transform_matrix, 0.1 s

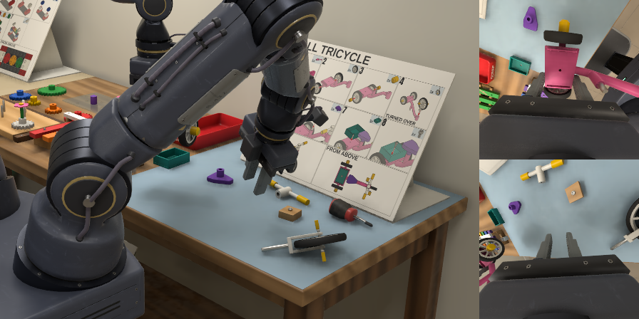R 447 -164 88, 16 41 -90, -21 -87 -44, 28. L 434 91 153, 0 0 -100, -94 -35 0, 55. Base. Camera -520 -1000 618, 69 63 -36, 68 -73 3
right matrix: 0.965 -0.209 0.157 0.447 -0.256 -0.874 0.413 -0.164 0.051 -0.439 -0.897 0.088; gripper: 0.028
left matrix: 0.349 -0.937 -0.001 0.434 -0.937 -0.349 -0.001 0.091 0.001 0.001 -1.000 0.153; gripper: 0.055
base: 0.000 0.000 0.000

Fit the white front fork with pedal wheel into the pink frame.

right matrix: 0.914 -0.347 0.209 0.438 -0.375 -0.920 0.112 -0.186 0.154 -0.181 -0.971 0.082
left matrix: 0.350 -0.937 -0.001 0.434 -0.937 -0.350 -0.002 0.091 0.002 0.001 -1.000 0.154; gripper: 0.044
